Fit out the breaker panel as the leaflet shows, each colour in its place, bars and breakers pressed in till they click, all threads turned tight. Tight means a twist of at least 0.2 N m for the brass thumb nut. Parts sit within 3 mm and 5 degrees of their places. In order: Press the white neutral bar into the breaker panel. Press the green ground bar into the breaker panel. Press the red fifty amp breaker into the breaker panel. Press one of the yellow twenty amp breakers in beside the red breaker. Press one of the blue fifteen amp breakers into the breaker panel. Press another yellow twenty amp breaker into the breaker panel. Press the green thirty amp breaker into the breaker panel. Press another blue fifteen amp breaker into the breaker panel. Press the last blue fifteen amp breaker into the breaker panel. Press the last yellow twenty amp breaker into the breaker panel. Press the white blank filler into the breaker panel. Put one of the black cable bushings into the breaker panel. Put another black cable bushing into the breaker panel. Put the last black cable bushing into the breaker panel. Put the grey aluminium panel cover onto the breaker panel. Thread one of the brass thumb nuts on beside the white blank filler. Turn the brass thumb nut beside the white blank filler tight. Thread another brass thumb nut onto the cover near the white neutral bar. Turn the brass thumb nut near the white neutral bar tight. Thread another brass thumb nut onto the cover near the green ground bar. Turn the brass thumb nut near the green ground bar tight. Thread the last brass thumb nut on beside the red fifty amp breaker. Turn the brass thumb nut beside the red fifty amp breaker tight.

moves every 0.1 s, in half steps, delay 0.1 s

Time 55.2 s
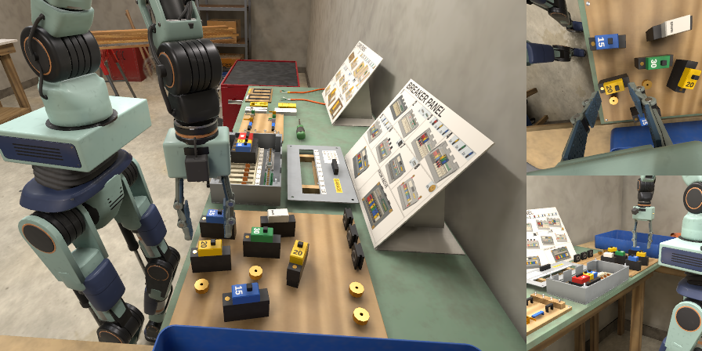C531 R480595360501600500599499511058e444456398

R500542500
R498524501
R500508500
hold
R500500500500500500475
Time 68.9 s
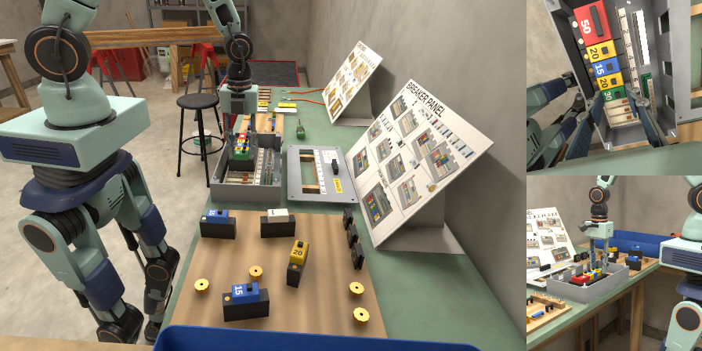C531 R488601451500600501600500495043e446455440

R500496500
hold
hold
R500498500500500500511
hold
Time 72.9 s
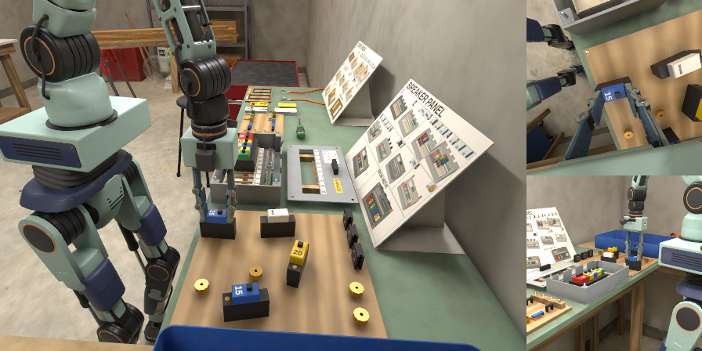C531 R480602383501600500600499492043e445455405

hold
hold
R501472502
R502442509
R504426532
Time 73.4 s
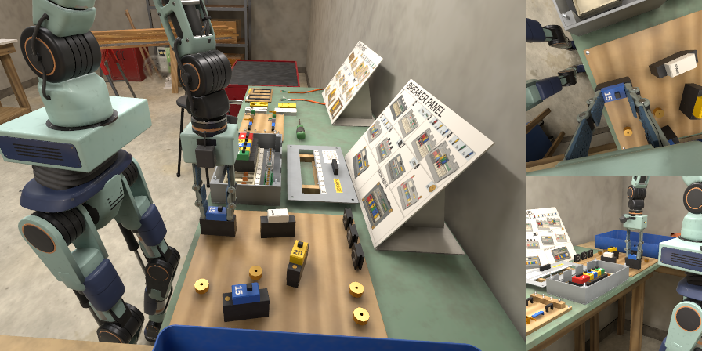C531 R480597384501600500600499492043e441452408

R507428560
R511444589500498500500
R513464609
R515482618501498502500
R514492621501498502500
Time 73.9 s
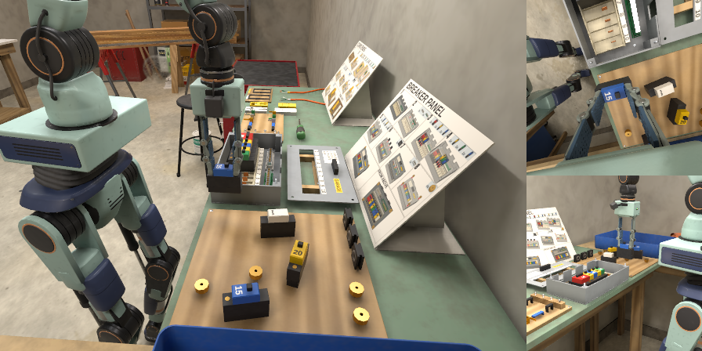C531 R483584408501600500600499493043e429445420

R515496623
R515500623502498499500
R514514614
R512530598
R510544567
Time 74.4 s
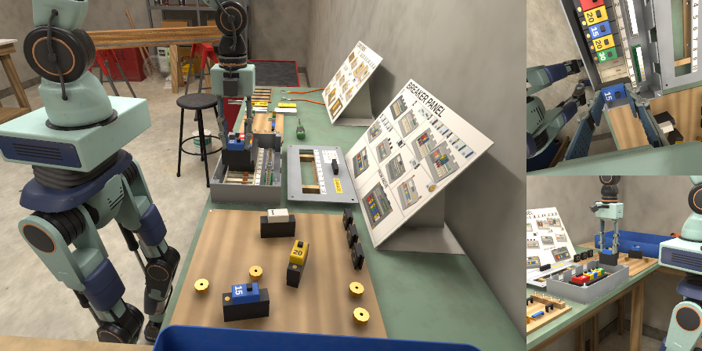C531 R487586439500600500600499494043e433447431

R505550534
R501538512
R500518503
R500506500
hold
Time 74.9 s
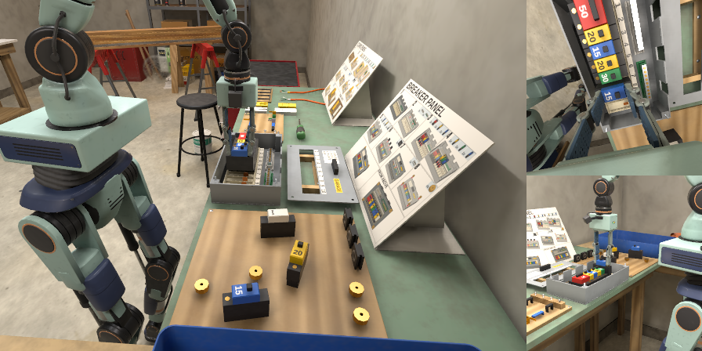C531 R488594444501600501600499494043e440451434

hold
hold
R500510503
R499522506
R499528506
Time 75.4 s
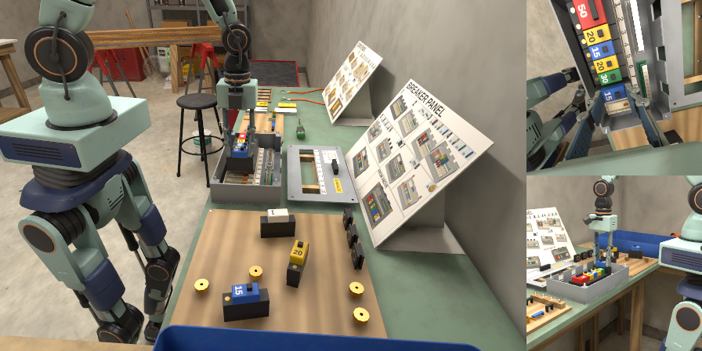C531 R488597445501600501600499494043e442452435

R500526503
R500522500
R502522499
R500522500
R500528500
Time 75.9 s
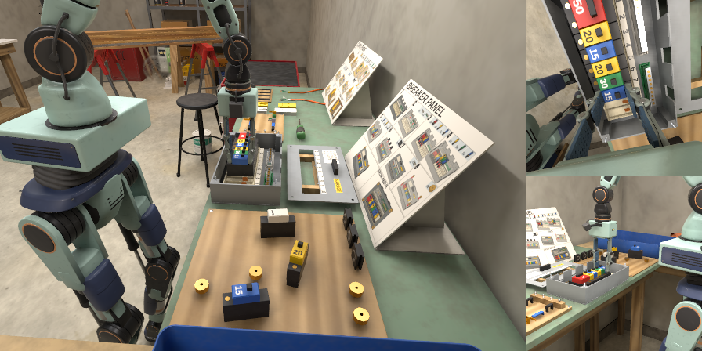C531 R488601445501600501600499494043e446454436

R500530500
hold
hold
R500514500
R500500500
R500498500
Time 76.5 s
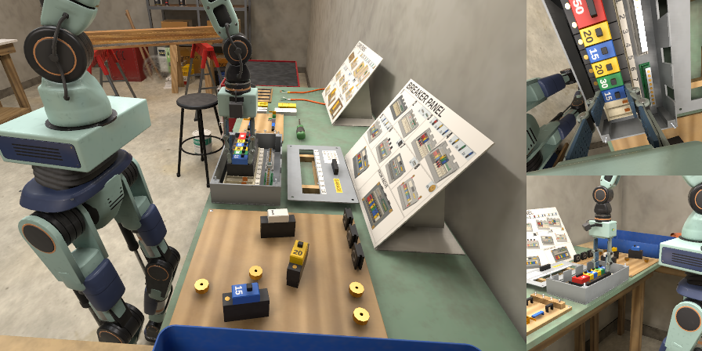C531 R488601445501600501600500494043e445454436

R500496500
hold
hold
R500498500500500500511
hold
hold
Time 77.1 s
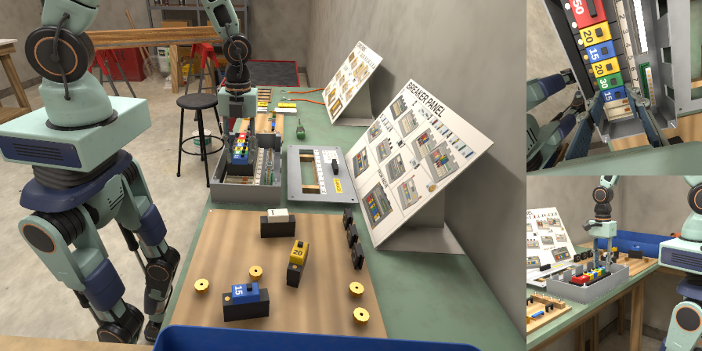C531 R488601445501600501600500494052e445454436

hold
R500486497
R501460494500498500500e470480480
R502448469500498500504e464474467
R507458428500496500500
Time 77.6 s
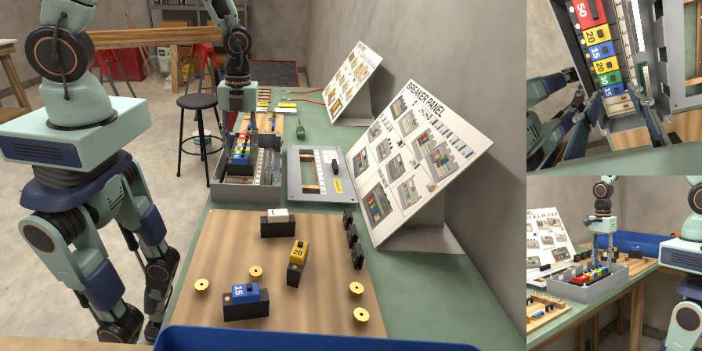C531 R488594442501600501600499495057e440451432

R512474397500494500500
R511488383501494502500
R510494379500494500500
R513496379498494501500
R513498376498492501500
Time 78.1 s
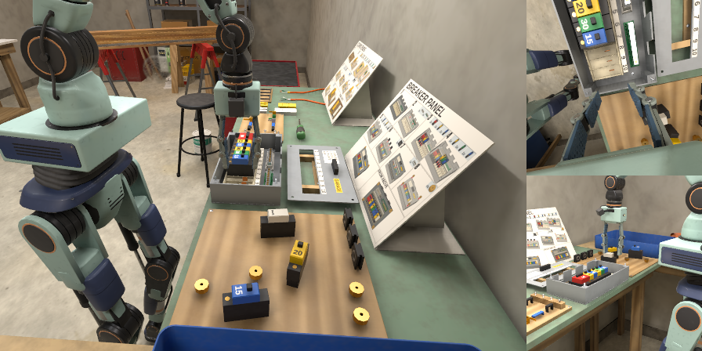C531 R491589412501600501600499501058e439449419

R513498379499492498500
R513496379499494498500
R513496379497494500500
R513498376498494501500
R513498379498494501500
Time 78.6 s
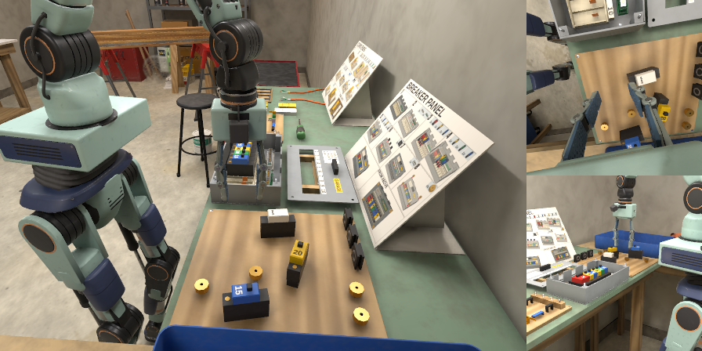C531 R494589378500600501600499508058e442453404

R512498377499492498500
R512498377499492498500
R513498379497494500500
R512502382497494500500
R510508396499494498500
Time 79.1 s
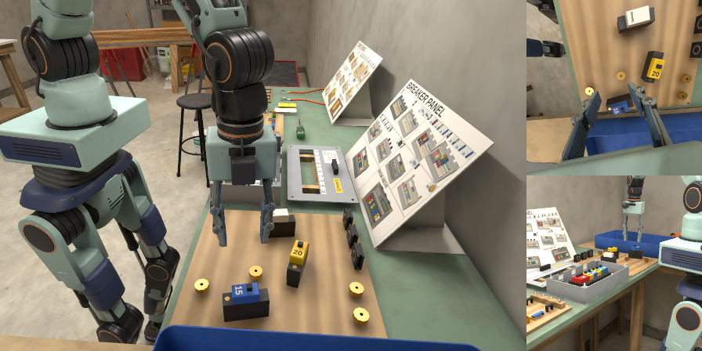C531 R498588345500600501599499514058e447461388

R506518426499496498500
R505522459
R504518485
hold
R500502503
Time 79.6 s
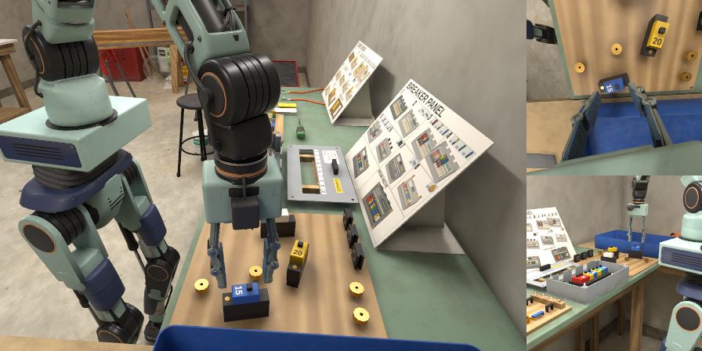C531 R498592334501600501599499516058e449467382

hold
hold
hold
R500520500
R502540499
R503548500
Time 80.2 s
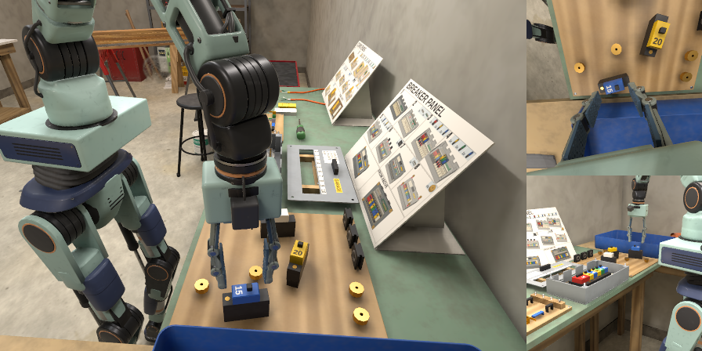C531 R498595335501600500599499516058e451469381

R503542500e510520483
R500524500
R499508498
hold
R498500501500500500475
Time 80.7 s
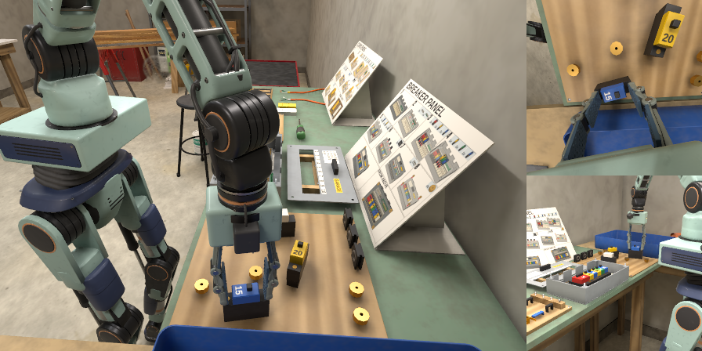C531 R499602335501600500599499516058e452472378

R500500500
R500500500
hold
hold
hold
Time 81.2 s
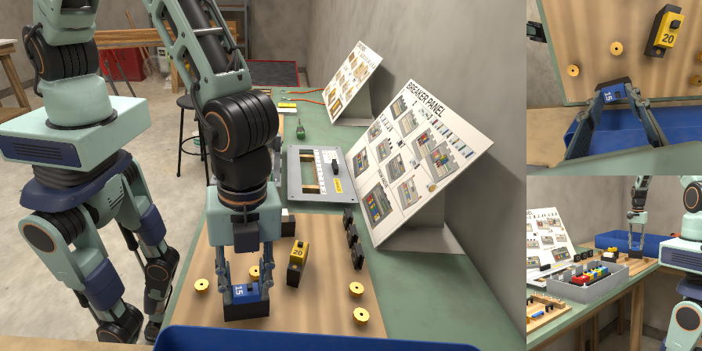C531 R499602335501600500599499516043e452472378

hold
hold
hold
hold
R501474504
R499448513
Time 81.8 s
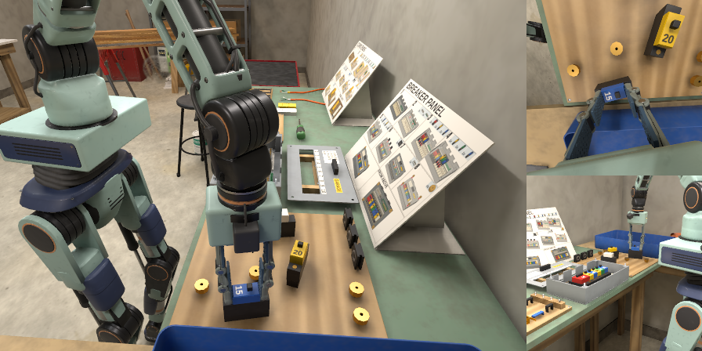C531 R499602335501600500599499516043e451471379

R495434544500502500500
R490442574500504500500
R489460600500506500500
R488478613501508502500
R486490619501508502500
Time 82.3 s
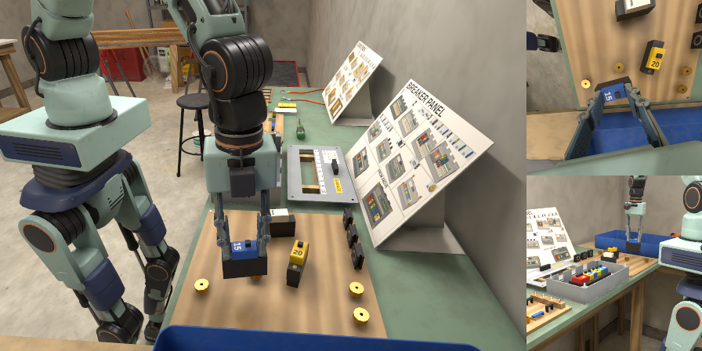C531 R497589352502600500599498513043e445458394

R487494621501506502500
R486496619501506502500
R488496618501508502500
R488496618503508500500
R486496619503508500500
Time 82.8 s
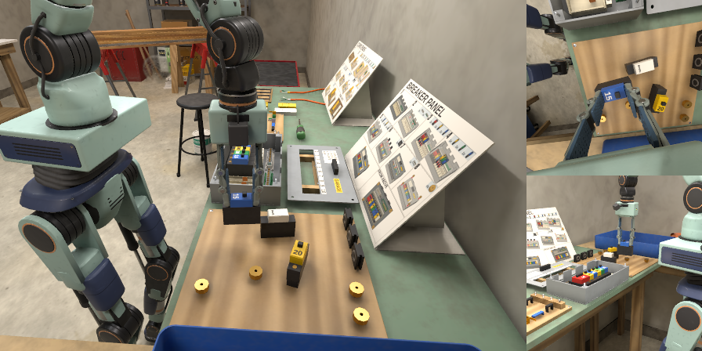C531 R493587385501600499600499506043e440450410

R486494619501506502500
R486496619501506502500
R486498619501508502500
R488498615502508499500
R488506613502506499500
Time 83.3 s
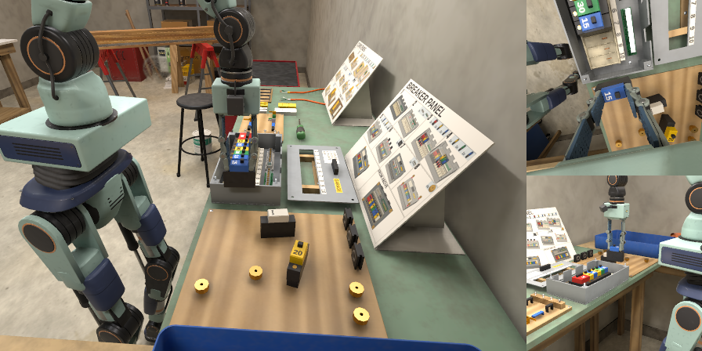C531 R490586417500600500600500499043e435447424

R488516605503506500500
R490530574
R495536541501502502500e529516513
R499530516
R501516504
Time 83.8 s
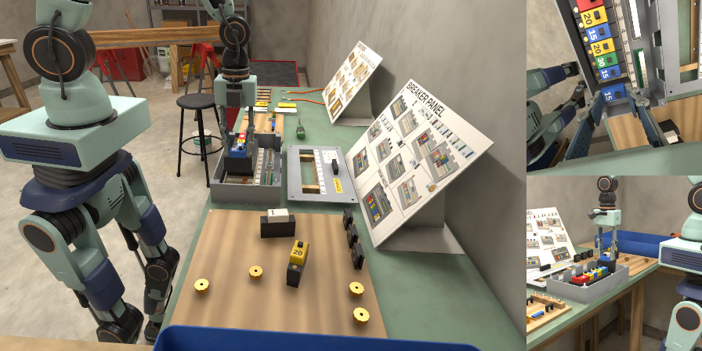C531 R487593438500600500600500495043e440450430

R500506500
hold
hold
hold
R500510503
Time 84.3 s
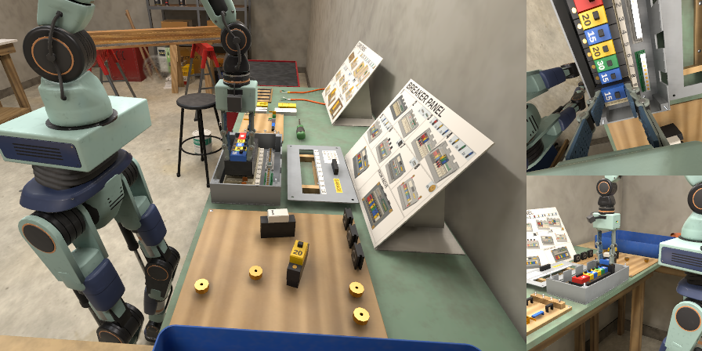C531 R487594438500600501600500495043e441451430

R500522507
R502528506
R501526502
R500524500
R497522500
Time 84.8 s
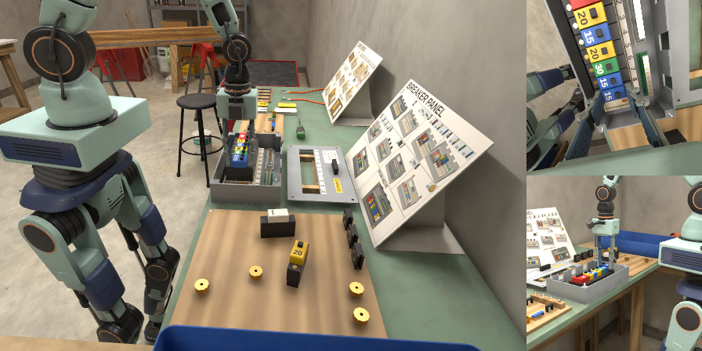C531 R488601439500600500600500495043e446454432

R498522501
R500528500500500500500
R500530500
hold
hold
R500514500
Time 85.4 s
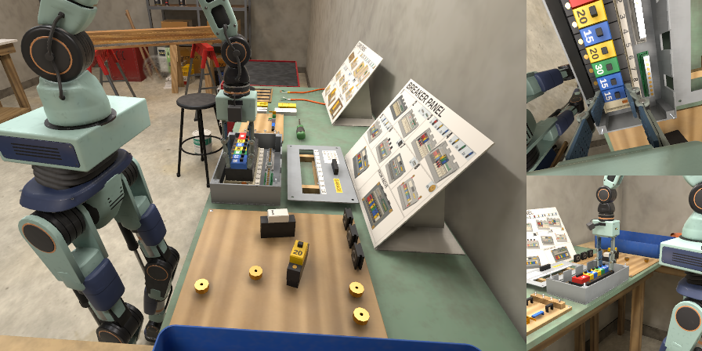C531 R487601439500600500600500495043e447454432

R500500500
R500496500
hold
hold
R500496500500500500511
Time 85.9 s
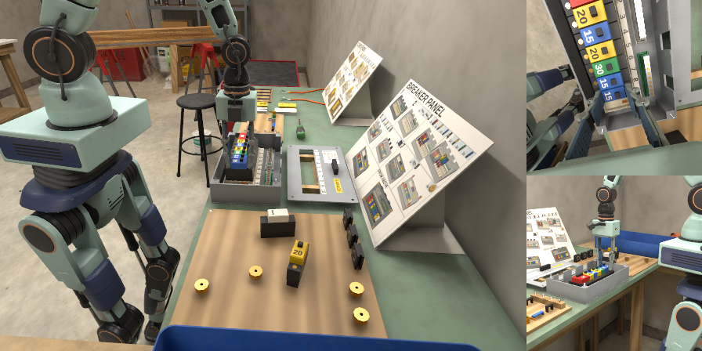C531 R487601439500600500600500495043e446454432

hold
hold
R500500500
R500488500
R500466497
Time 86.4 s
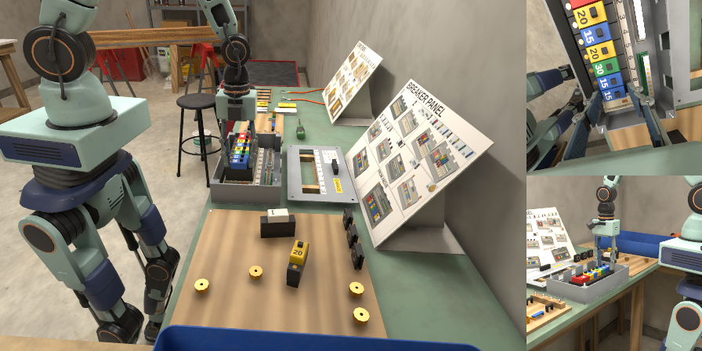C531 R488599439500600500600500495054e445453432

R509454478500490500504
R524458445500474500500
R539470414500460500500
R544484401500454500500
R545492395500452500500
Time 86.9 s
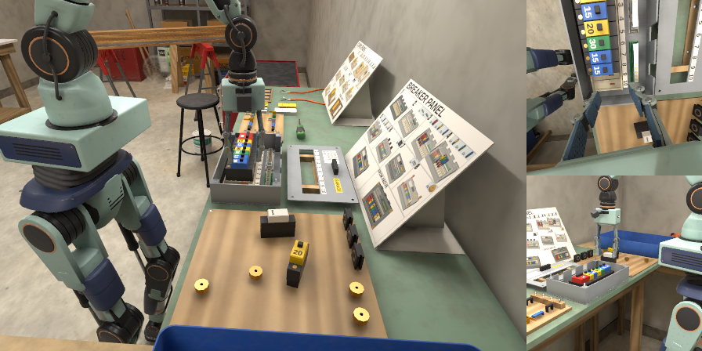C531 R495590422501600501598499521058e441450422

R546496397500452500500
R545496395500452500500
R544498398500452500500
R546498394499450498500
R546496397499452498500
